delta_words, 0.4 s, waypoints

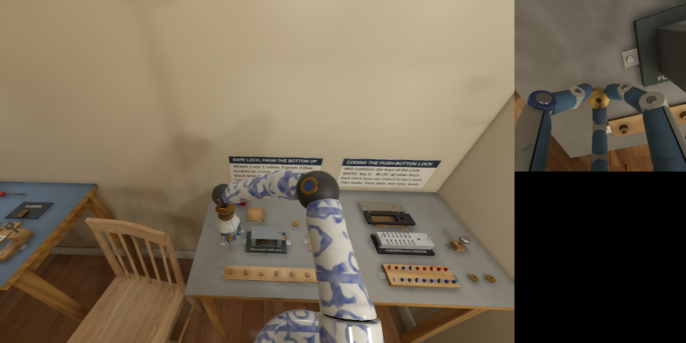R -111 749 477, 1 100 0, 65 -1 -76, 18, tips 0 -18 146, 14 7 146, -16 8 146. Base. Camera 804, 0 64 77, 100 0 0

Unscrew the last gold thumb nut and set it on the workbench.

R down 39 away 1 tipaway 0 close 15t500520489i481484486m518485487
